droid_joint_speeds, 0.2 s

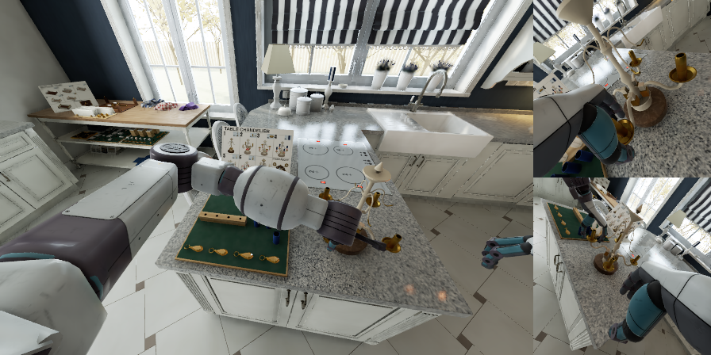R joints 118 108 -111 120 103 -57 -33, 426 -523 244, 0 0 -100, 77 64 0, 69, tips 22 13 154, 30 103 155, 6 102 155. L joints 86 21 -98 121 34 -87 94, 521 -131 140, 2 0 -100, -98 18 -2, 63, tips 21 -16 153, 30 -99 155, 6 -98 155. Torso joints 556. Base. Head 13 40. Camera 129 19 697, 75 17 -64, 22 -98 0

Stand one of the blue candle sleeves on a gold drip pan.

[0.00, 0.00, 0.00, 0.00, 0.00, 0.00, 0.00, 0.42, 0.000, 0.000, 0.000, 0.000, 0.000, 0.000, 0.000, 0.000, 0.000, 0.00, 0.00, 0.00, 0.00, 0.00, 0.00, 0.00, 0.42, 0.000, -0.005, 0.000, 0.000, 0.000, 0.000, 0.000, 0.000, 0.000, 0.000, 0.000, 0.000, 0.00, 0.00, 0.00]
